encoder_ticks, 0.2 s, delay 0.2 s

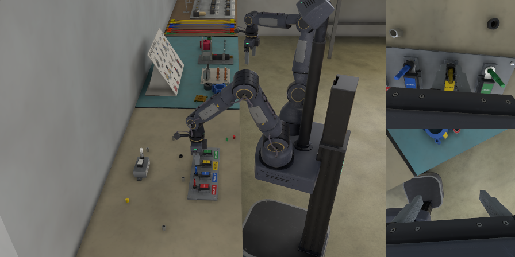R joints -12 3 -27 89 -18 83 -14, 377 -389 246, 0 0 -100, 0 -100 0, 110. L joints 15 18 1 116 -29 45 26, 381 314 34, 0 0 -100, 35 -94 0, 16. Torso joints 497. Base. Camera -231 1576 1177, 37 -74 -57, -90 -43 -3
1915,2077,1741,3065,1839,2995,1891,110,2223,2257,2061,3363,1721,2558,2349,16,497,0,0,2048

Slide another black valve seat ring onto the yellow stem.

1915,2077,1741,3065,1839,2996,1891,110,2223,2260,2060,3364,1720,2555,2351,26,497,0,0,2048
